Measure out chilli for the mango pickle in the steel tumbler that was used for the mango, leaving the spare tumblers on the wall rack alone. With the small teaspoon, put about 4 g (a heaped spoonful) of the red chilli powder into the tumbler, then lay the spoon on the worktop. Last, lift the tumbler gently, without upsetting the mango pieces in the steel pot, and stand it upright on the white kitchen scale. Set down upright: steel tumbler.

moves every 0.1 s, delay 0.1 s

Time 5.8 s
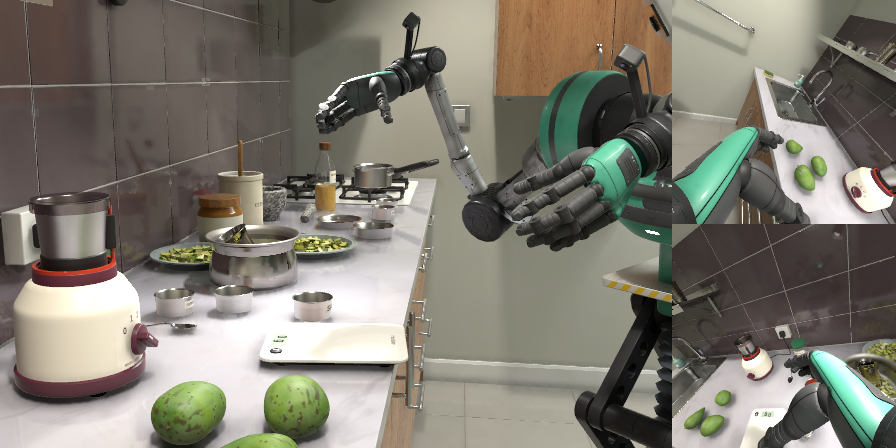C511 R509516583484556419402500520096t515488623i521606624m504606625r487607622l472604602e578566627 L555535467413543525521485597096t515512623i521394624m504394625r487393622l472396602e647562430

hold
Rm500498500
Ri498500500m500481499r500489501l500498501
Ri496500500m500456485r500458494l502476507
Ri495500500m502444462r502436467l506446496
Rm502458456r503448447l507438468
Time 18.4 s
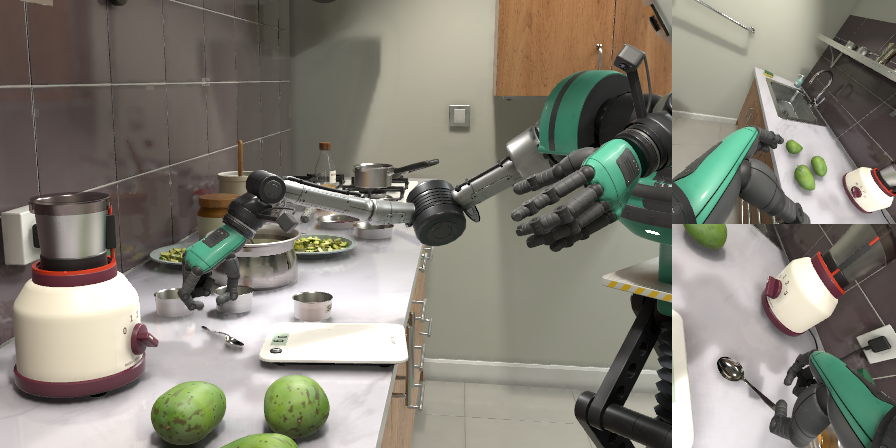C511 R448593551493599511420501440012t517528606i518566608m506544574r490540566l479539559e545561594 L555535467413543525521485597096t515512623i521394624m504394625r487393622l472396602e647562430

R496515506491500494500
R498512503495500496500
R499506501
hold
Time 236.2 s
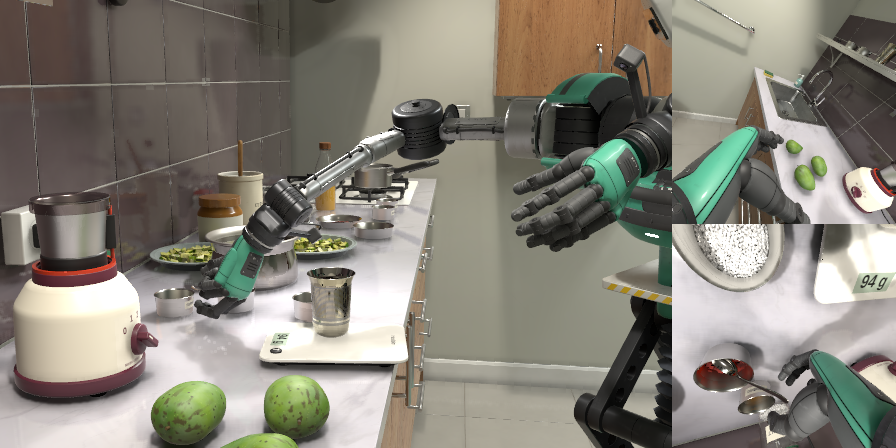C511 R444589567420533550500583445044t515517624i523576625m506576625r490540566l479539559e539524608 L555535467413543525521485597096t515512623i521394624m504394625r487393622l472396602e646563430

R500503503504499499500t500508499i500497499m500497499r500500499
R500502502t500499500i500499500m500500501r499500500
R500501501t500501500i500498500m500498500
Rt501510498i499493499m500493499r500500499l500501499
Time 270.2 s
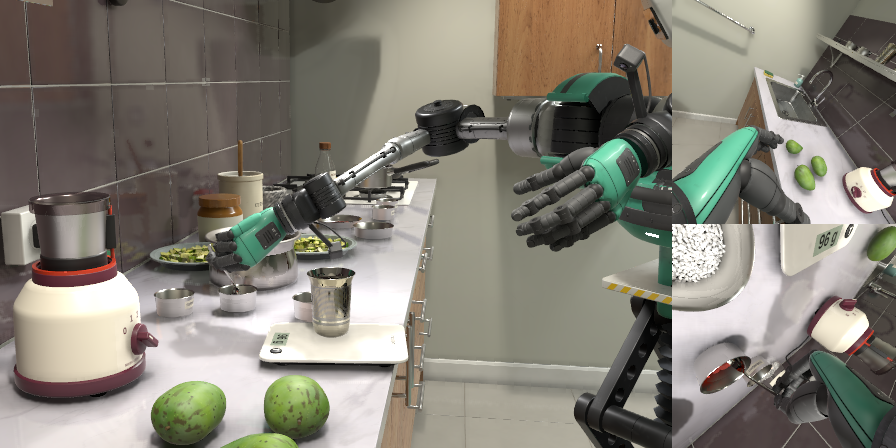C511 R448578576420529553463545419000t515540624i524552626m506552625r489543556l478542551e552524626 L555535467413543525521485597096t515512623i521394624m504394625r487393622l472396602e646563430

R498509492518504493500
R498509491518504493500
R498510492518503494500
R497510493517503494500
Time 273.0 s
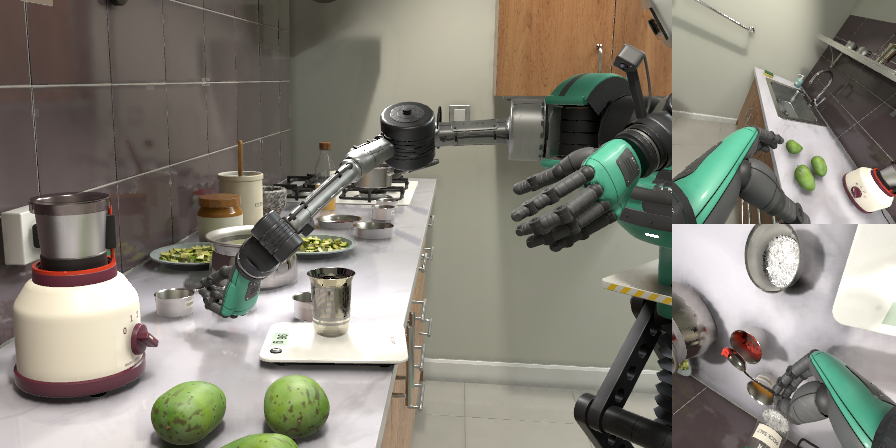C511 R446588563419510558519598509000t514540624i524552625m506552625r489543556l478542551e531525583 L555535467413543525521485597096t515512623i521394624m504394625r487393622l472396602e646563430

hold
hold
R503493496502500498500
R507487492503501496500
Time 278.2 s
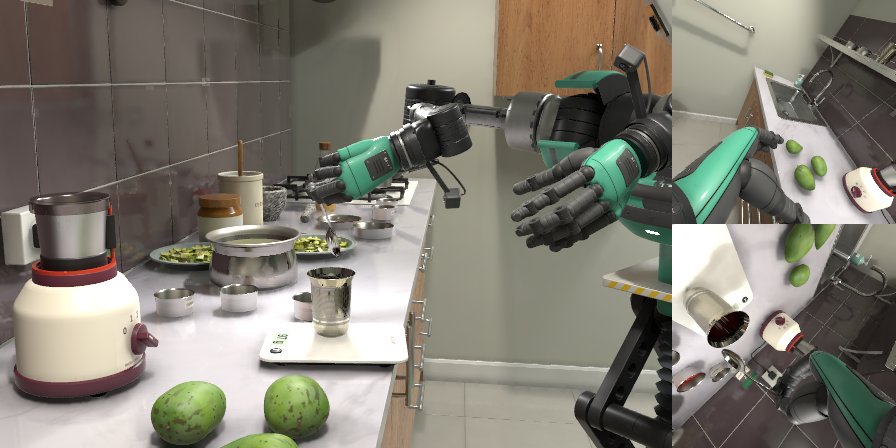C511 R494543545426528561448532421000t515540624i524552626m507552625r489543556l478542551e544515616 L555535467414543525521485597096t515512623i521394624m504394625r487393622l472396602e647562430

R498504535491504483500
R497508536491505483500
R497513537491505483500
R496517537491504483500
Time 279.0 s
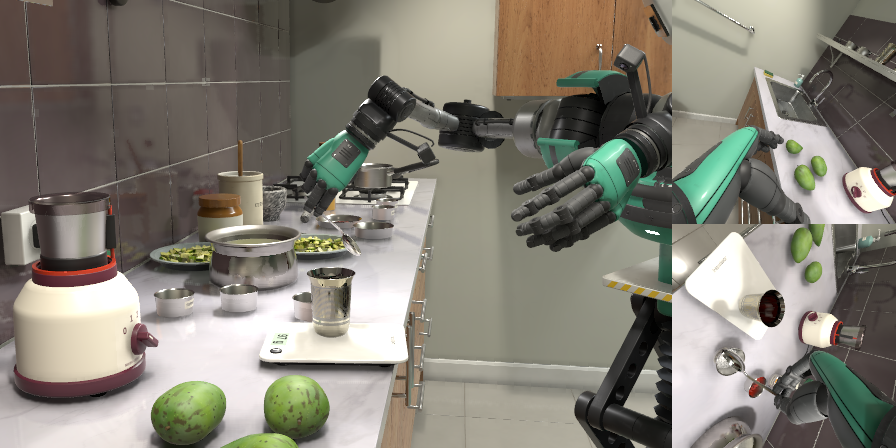C511 R492555573457571555455536418000t515540624i524552626m507552625r489543556l478542551e564525636 L555535467413543525521485597096t515512623i521394624m504394625r487393622l472396602e647562430

R496533537491504483500
R497535536491504483500
R497537535491504483500
R497537534491504483500
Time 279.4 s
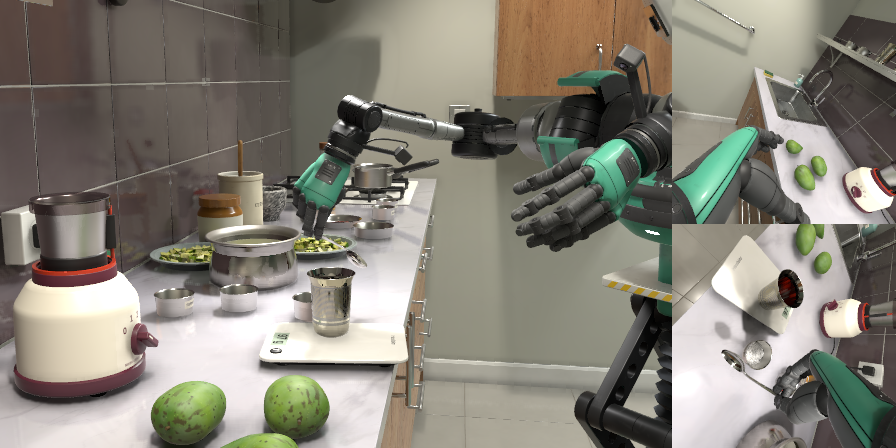C511 R491569587479586547459536416000t515540624i524553626m507552625r489543556l478542551e571529640 L555535467413543525521485597096t515512623i521394624m504394625r487393622l472396602e647562430

R497538532491504483500
R497538529492504484500e495502497
R497536525493504486500
R497532520493503488500
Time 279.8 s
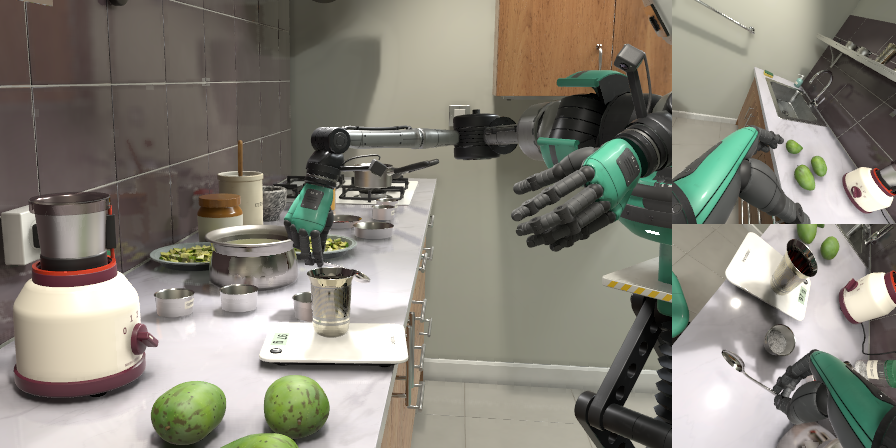C511 R490586600505593536462535414000t515540624i524553626m507552625r489543556l478542551e570530639 L555535467413543525521485597096t515512623i521394624m504394625r487393622l472396602e647562430

R498529515495503490500
R499523511496502493500
R500517507498501495500
R500512504498501497500
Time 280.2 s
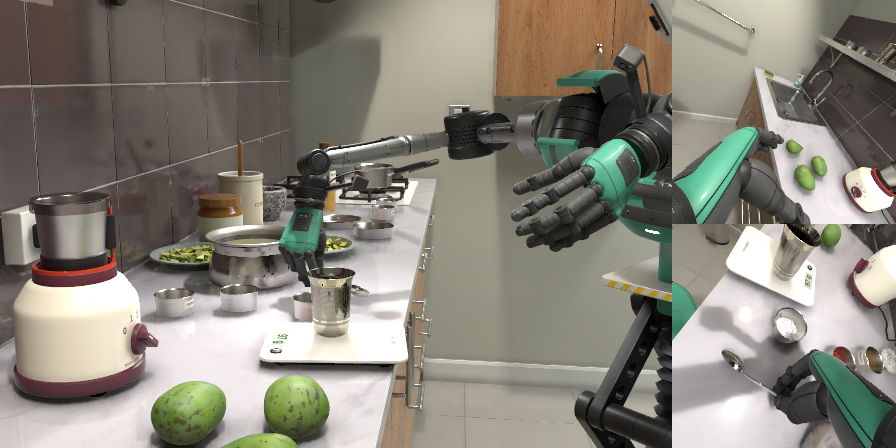C511 R490595605516594530464534413000t515540624i524553626m507552625r489543556l478542551e567528638 L555535467413543525521485597096t515512623i521394624m504394625r487393622l472396602e647562430

hold
R500502500
hold
Rt502516494
R500499500
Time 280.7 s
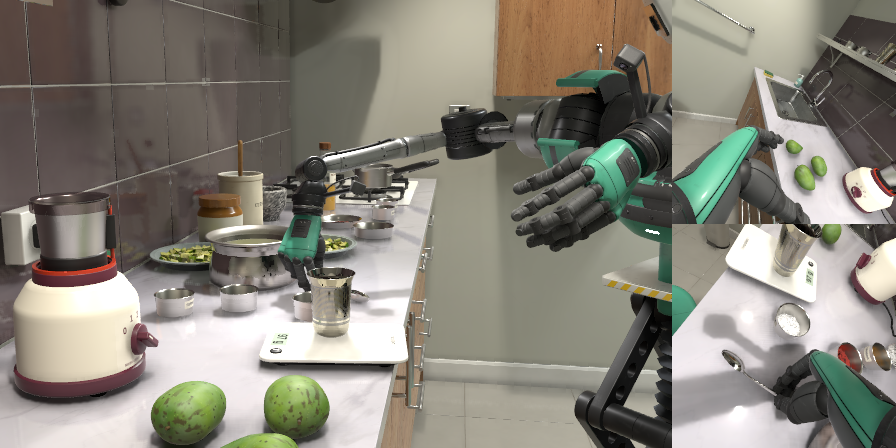C511 R490598605518594529464534413000t515540624i524553626m507552625r489543556l478542551e566528637 L555535467413543525521485597096t515512623i521394624m504394625r487393622l472396602e647562430

hold
hold
R500499500
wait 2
R500500500
R500503500
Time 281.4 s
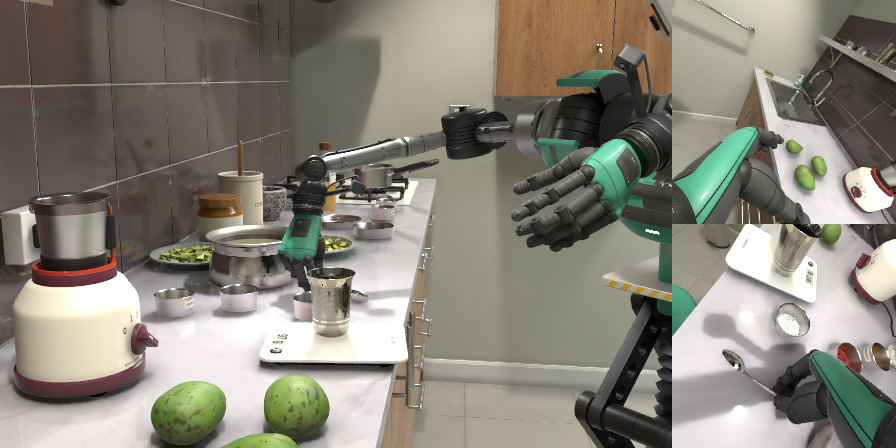C511 R490598605518594529464534413000t515540624i524553626m507552625r489543556l478542551e566528637 L555535467413543525521485597096t515512623i521394624m504394625r487393622l472396602e647562430

R500505500
R501506500
R500506500
R500506500
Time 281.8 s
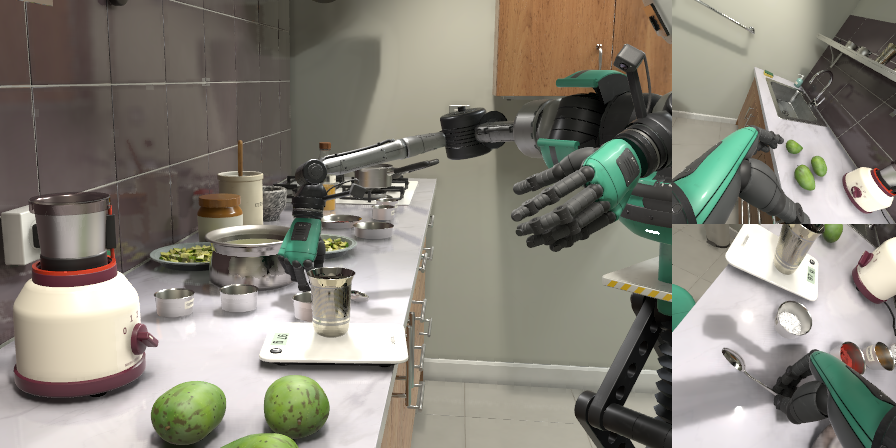C511 R490600605518594529464534413000t515540624i524552626m507552625r489543556l478542551e565528637 L555535467413543525521485597096t515512623i521394624m504394625r487393622l472396602e647562430

R500499500
Ri499495498
hold
hold
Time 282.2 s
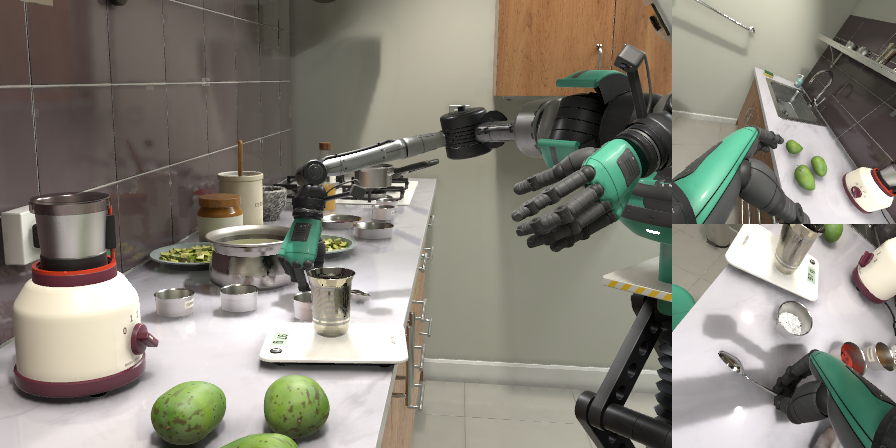C511 R490600605518594529464534413000t515540624i524552625m507552625r489543556l478542551e565528637 L555535467413543525521485597096t515512623i521394624m504394625r487393622l472396602e647562430

hold
hold
Rt502514495m499493497
R500500500t501506498i499498499m499497499
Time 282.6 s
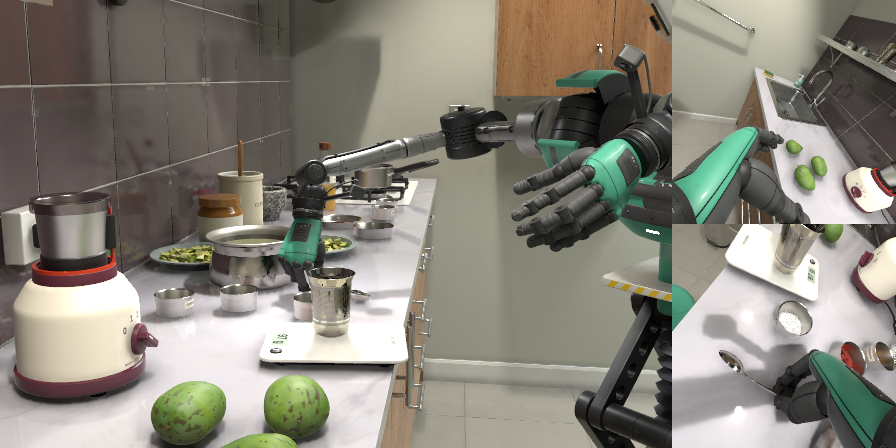C511 R490600605518594529464534413000t515540624i524552626m507553625r489543556l478542551e565528637 L555535467413543525521485597096t515512623i521394624m504394625r487393622l472396602e647562430

Rt500499500i500501500m500501500
Ri500501500
Rt500498500i500502500m500502499
Rt500498500i500503500m500502500
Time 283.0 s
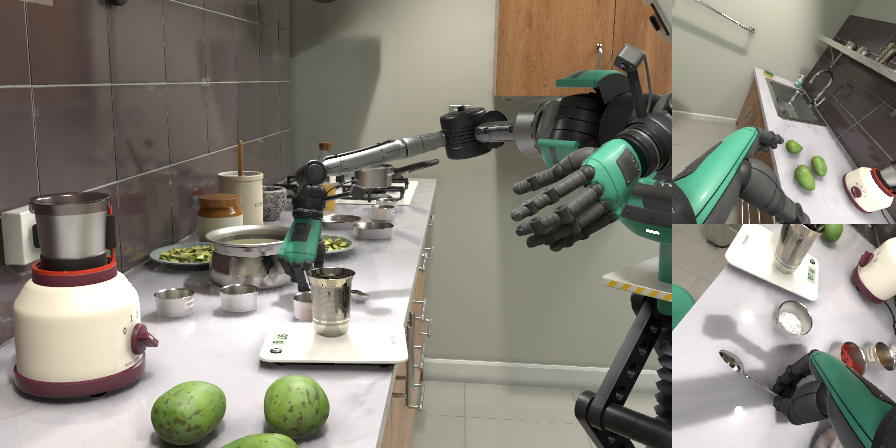C511 R490600605518594529464534413001t515538624i524553626m507554625r489543556l478542551e565528637 L555535467413543525521485597096t515512623i521394624m504394625r487393622l472396602e647562430

Rt500496500i500506500m500505500
Rt500490500i501514500m500510500r500500503l500499501
Rt500487500i501517499m500513500r500498506l501498505
Rt500491500i500519499m500512500r500499504l500498504
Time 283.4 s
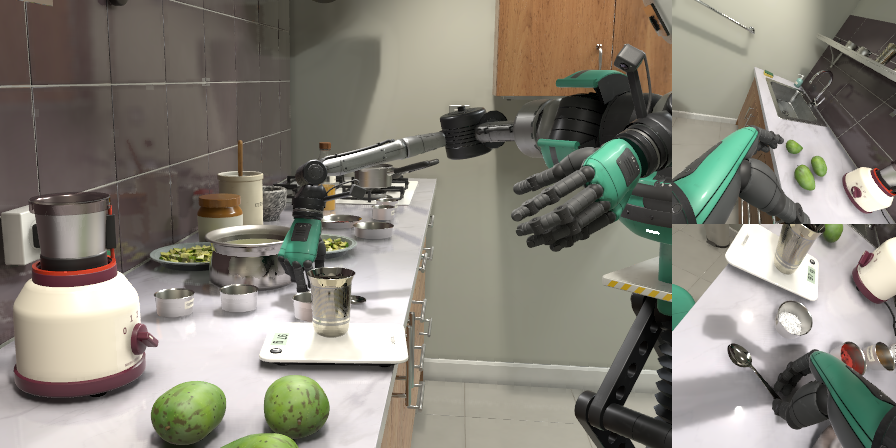C511 R490599605518594529464534413018t515529624i524562624m507562624r490542559l478541552e565528637 L555535467413543525521485597096t515512623i521394624m504394625r487393622l472396602e647562430

Ri499517500m499510501r500498505l501499506
Rt500499500i499513501m499509502r500499504
Rm499507502r501498503l501500504
Ri500508502m499506502r500500502
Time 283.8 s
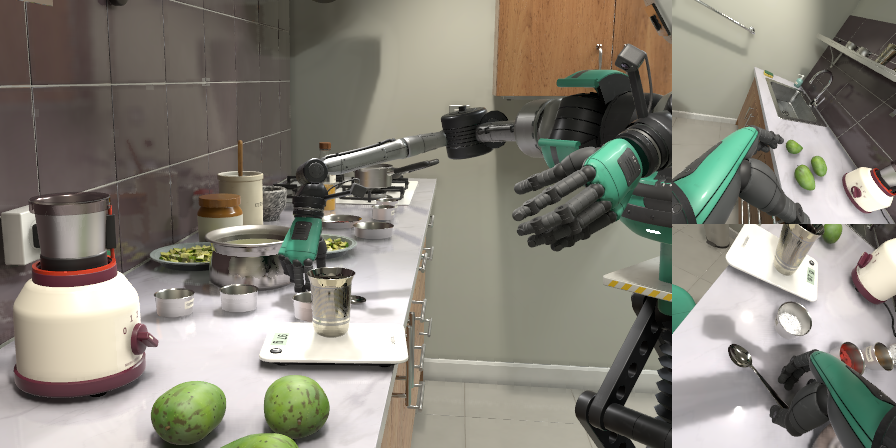C511 R490599605517594529464533413031t515525624i522572623m506569624r490540565l479539559e565528637 L556535467413543525521485597096t515512623i521394624m504394625r487393622l472396602e647562430

Ri501508503r500500502
Ri501507503m500506502
hold
R500498501i502507502
R500491501i502507502m501504502
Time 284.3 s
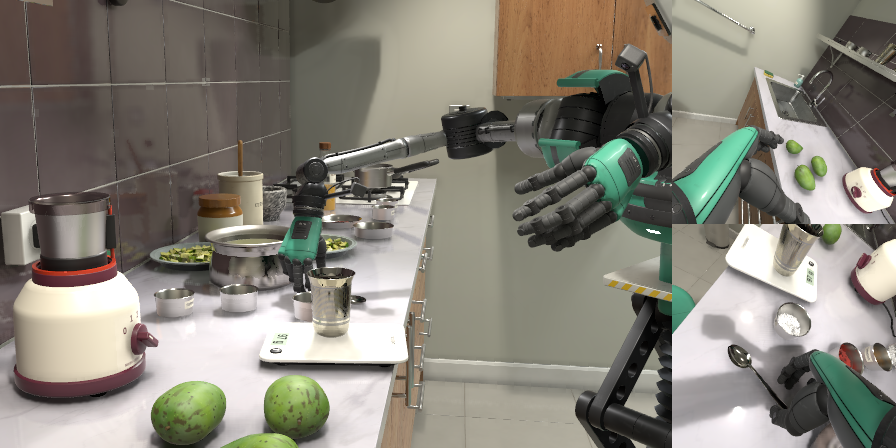C511 R490599605517594529464533413031t515524624i523571625m506571625r490540566l479540559e565528637 L556535467413543525521485597096t515512623i521394624m504394625r487393622l472396602e647562430

R500485500m501501501
R500480499i500496500m500496499
R500485500i499493499m500495499
R500492500i499493499
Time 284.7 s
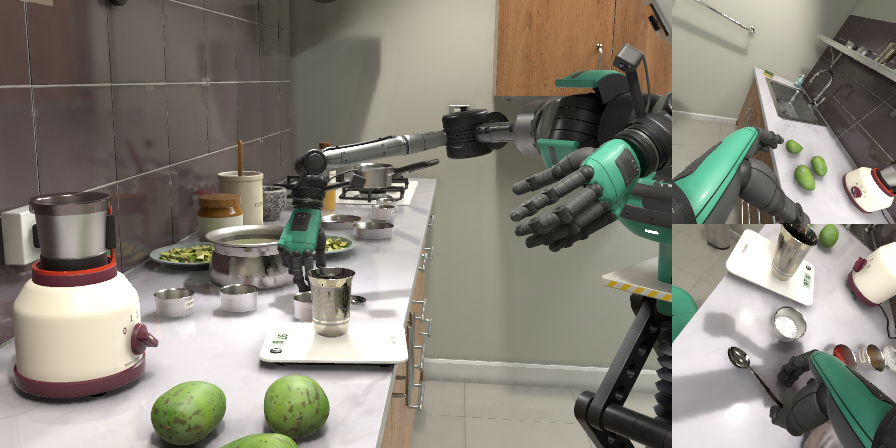C511 R490594605517594529464534413035t515524624i524577627m506573626r490540566l479540560e566528637 L555535467414543525521485597096t515512623i521394624m504394625r487393622l472396602e647562430

hold
hold
hold
R500494497498502499500t500495500i500504500m500505500
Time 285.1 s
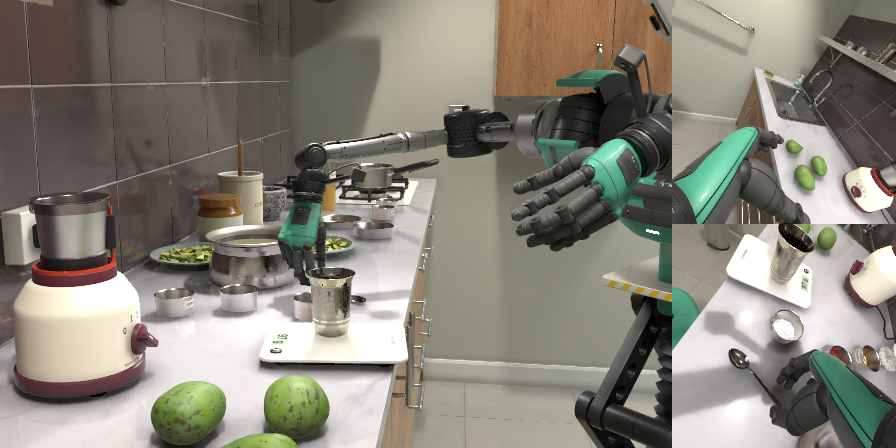C511 R490592605518594529464534413030t515524624i524570626m506570626r490540566l479540560e566528638 L555535467413543525521485597096t515512623i521394624m504394625r487393622l472396602e647562430

R500487494496504498500t500489500i500510500m500510500
R500478491493507497500t500484500i500515500m500515500
R500474489490510495500t500482500i500517500m500517500
R499471485488512495500t500482500i500518500m500518500
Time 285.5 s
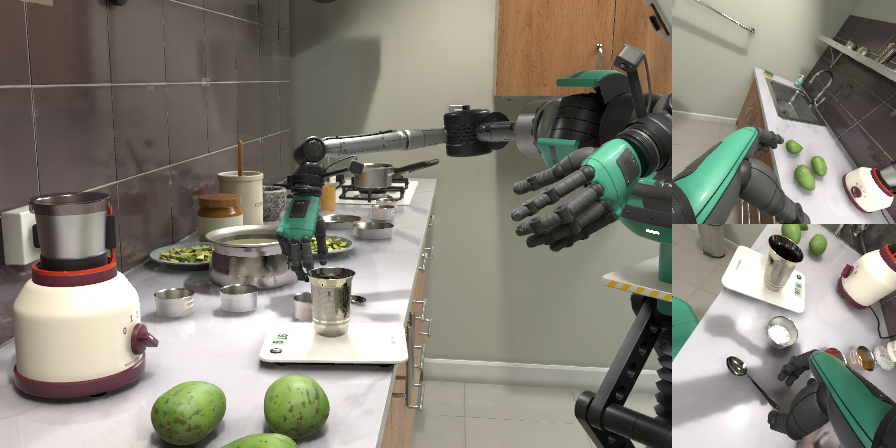C511 R490586603522595521459529414054t515512624i524582626m506582626r490540566l479540560e566527638 L555535467413543525521485597096t515512623i521394624m504394625r487393622l472396602e647562430

R500473481487513494500t500484500i500514500m500516500
R500477477487514494500i500510500
R501483475487514494500
R501489472487513495500
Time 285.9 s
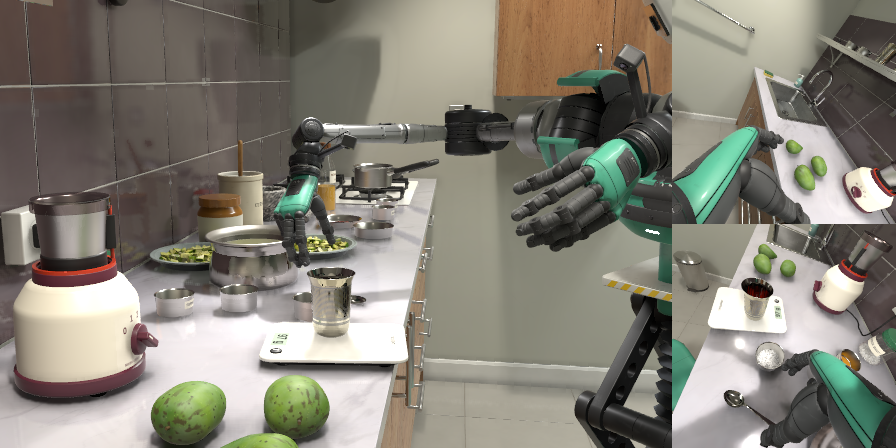C511 R491577595531595502447519417089t515495625i524599626m506599626r490540566l479540560e566527638 L555535467413543525521485597096t515512623i521394624m504394625r487393622l472396602e647562430

R501494470487513495500e503505501
R501496469487513494500e503505501
R501496468486514494500e503507501
R502496469486514494500e504505502
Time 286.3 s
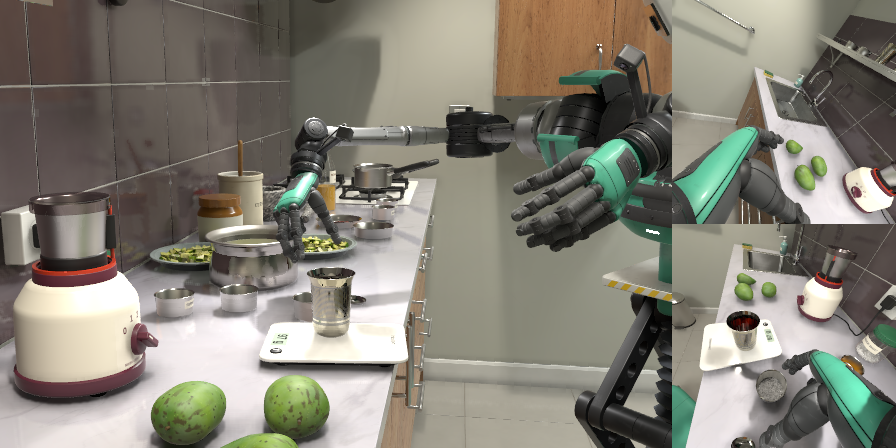C511 R491573583537591479434510426092t515493624i524600626m506600626r490540566l479540560e567529638 L555535467413543525521485597096t515512623i521394624m504394625r487393622l472396602e647562430

R502495469486514495500
R502496469487513495500
R502496468487513495500
R502496468487513495500
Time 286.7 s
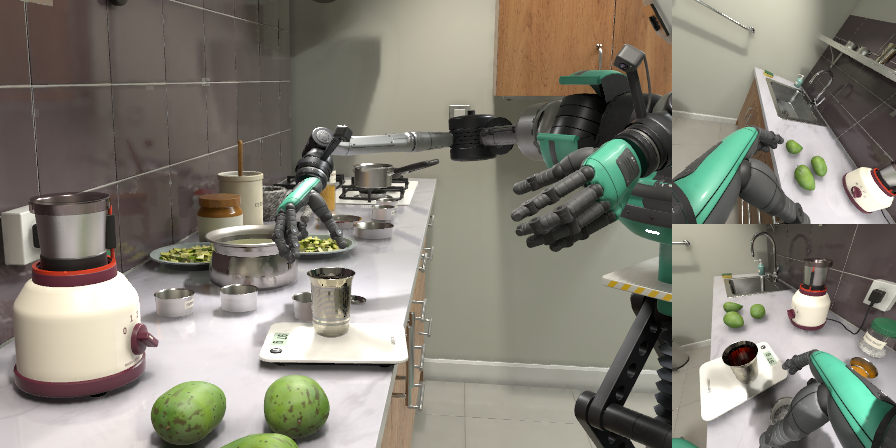C511 R492571569538581456422504438092t515493624i524600626m506600626r490540566l479540560e569530639 L555535467413543525521485597096t515512623i521394624m504394625r487393622l472396602e647562430

R503498469487513495500
R504500471489512495500
R504504474491510496500
R505508478493506498500
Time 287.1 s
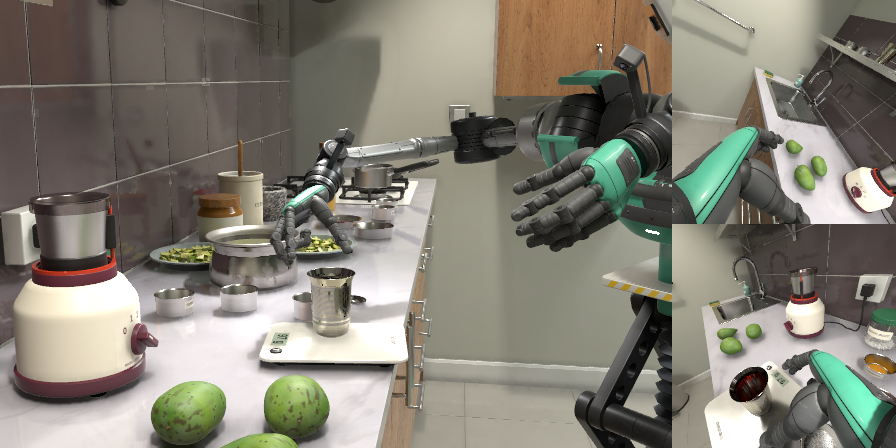C511 R493569556535569437412501452092t515493624i524600626m506600626r490540566l479540560e571531639 L555535467413543525521485597096t515512623i521394624m504394625r487393622l472396602e647562430

R505511482496504499500
R504511487
R504509492
R502505496
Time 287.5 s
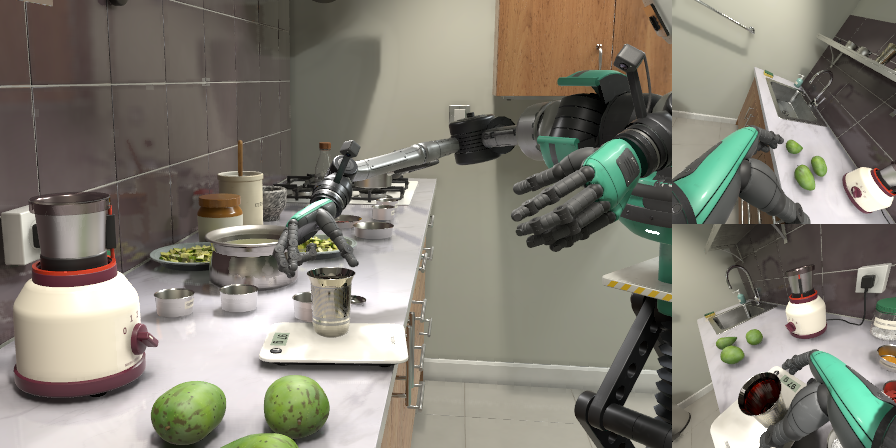C511 R495573548532564431409501458092t515493624i524600626m506600626r490540566l479540560e570531639 L555535467413543525521485597096t515512623i521394624m504394625r487393622l472396602e647562430

R501502499
hold
hold
R501502497
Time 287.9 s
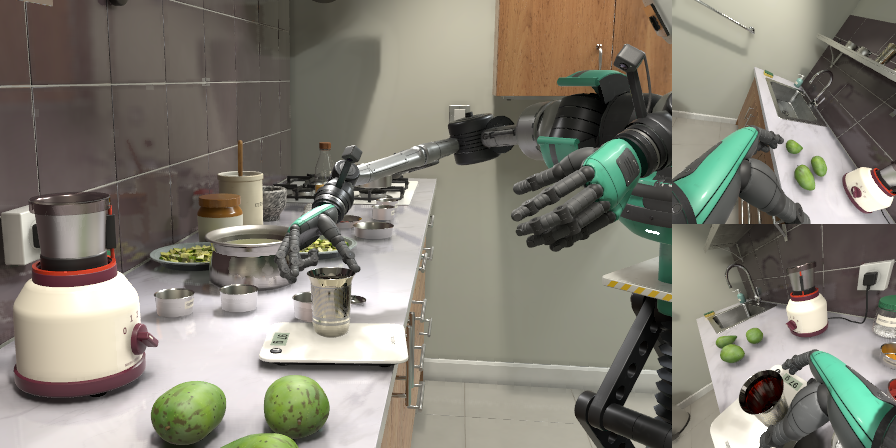C511 R495575547532564431409500458092t515493624i524600626m506600626r490540566l479540560e570531639 L555535467413543525521485597096t515512623i521394624m504394625r487393622l472396602e647562430

R503505493
R505508490
R505509489499500500500
R505510488
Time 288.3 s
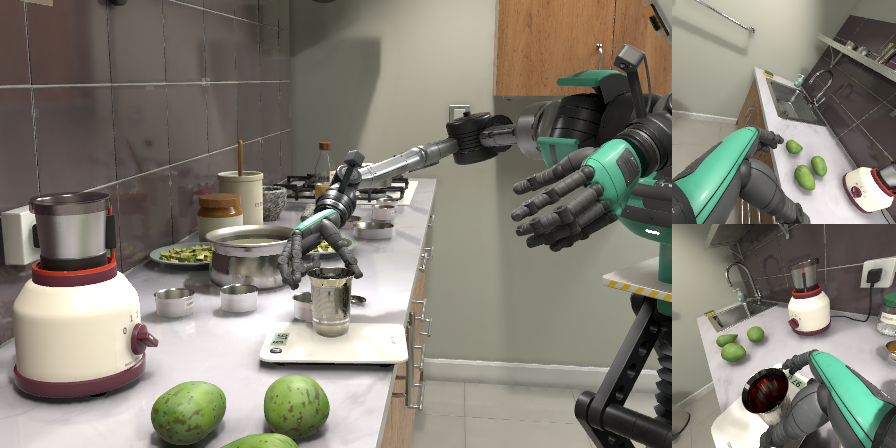C511 R497577544532564431409500458092t515493624i524600626m506600626r490540566l479540560e569530639 L555535467413543525521485597096t515512623i521394624m504394625r487393622l472396602e647562430

R505510489
R505509490500500501500e493493497
R504507492
R503504495
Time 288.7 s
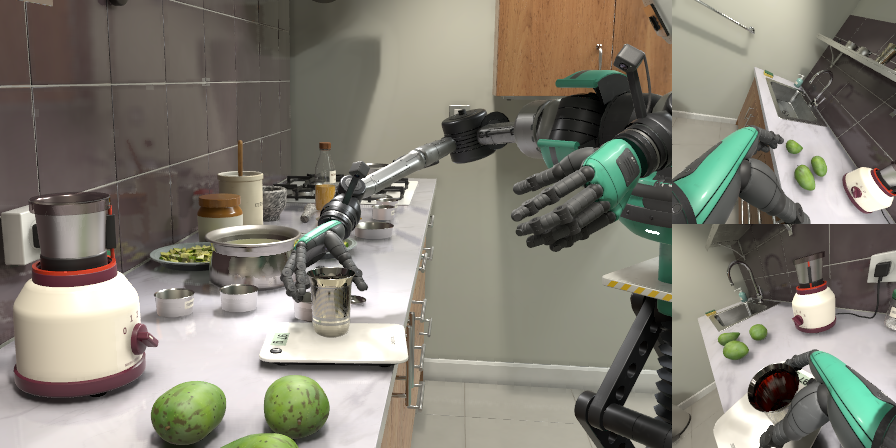C511 R498581540532564430409500458092t515493624i524600626m506600626r490540566l479540560e567529638 L555535467413543525521485597096t515512623i521394624m504394625r487393622l472396602e647562430

R501501498
hold
R500500500
hold
